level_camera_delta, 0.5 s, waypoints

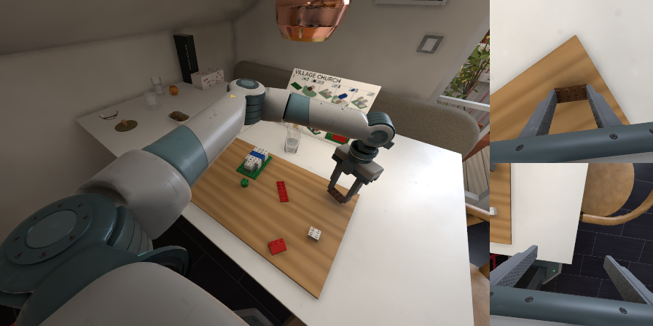R 469 246 11, 0 100 0, 78 0 -62, 128. L 327 519 399, -1 100 0, 45 0 -89, 57. Base. Head 38 43. Camera 577, 0 69 73, 100 0 0

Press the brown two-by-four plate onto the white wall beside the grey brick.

R499500500500500500500 L337448599499466500490 B500500500
